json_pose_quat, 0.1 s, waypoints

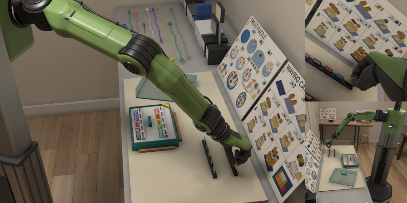R 121 -753 884, 0 0 -100, 43 -90 0, 0, tips 15 40 124, 24 54 125, 7 53 125, -10 40 59. Base. Camera -890 -872 1789, 77 31 -55, 34 -94 -5
{"arm": {"position": [0.121, -0.753, 0.884], "rotation": [0.000, -0.975, -0.221, 0.001], "gripper": 0.000, "thumb": [0.015, 0.040, 0.124], "index": [0.024, 0.054, 0.125], "middle": [0.007, 0.053, 0.125], "ring": [-0.010, 0.040, 0.059]}, "base": [0.000, 0.000, 0.000]}

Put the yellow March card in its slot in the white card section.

{"arm": {"position": [0.121, -0.752, 0.892], "rotation": [-0.001, -0.974, -0.225, 0.004], "thumb": [0.016, 0.049, 0.121], "index": [0.023, 0.050, 0.124], "middle": [0.006, 0.049, 0.123], "ring": [-0.010, 0.041, 0.057]}}
